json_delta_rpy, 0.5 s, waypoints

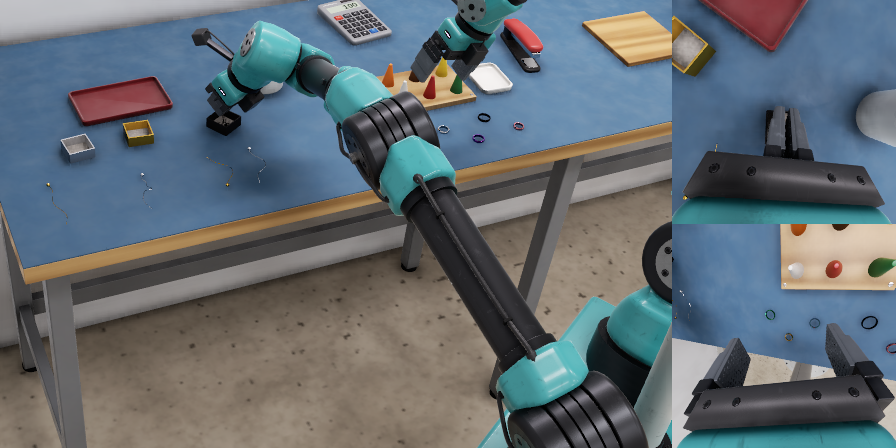R 570 -395 136, 34 14 -93, -32 -91 -26, 94. L 870 -147 48, 55 -4 -83, -6 -100 1, 4. Camera -116 1078 1162, 38 -65 -66, -81 -57 9

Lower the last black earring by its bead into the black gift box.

{"left": {"position": {"x": 1.3, "y": -0.4, "z": -17.2}, "rotation": {"roll": 0.0, "pitch": 0.0, "yaw": 0.5}, "grip": 0.20}}
